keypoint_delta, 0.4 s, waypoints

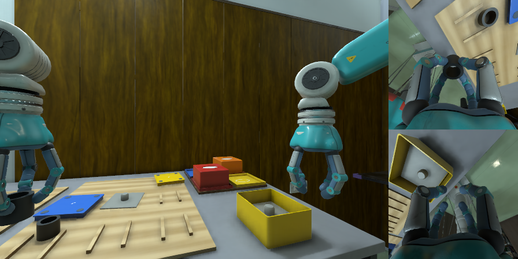R 245 118 307, -3 100 -1, 14 -1 -99, 36, tips 0 -25 123, 24 0 123, 0 25 123, -25 0 123. L -266 104 223, 1 100 0, -49 0 87, 32, tips 0 22 122, 22 0 122, 0 -23 122, -23 0 122. Base. Head 0 0. Camera 242, 0 0 100, 100 0 0

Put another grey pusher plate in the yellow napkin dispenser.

R502500499501500496499500505t500501500i500500500m500500500r500500500 L502499500508500488494500514t500485493i479501490m500523489r521502490 B433512409
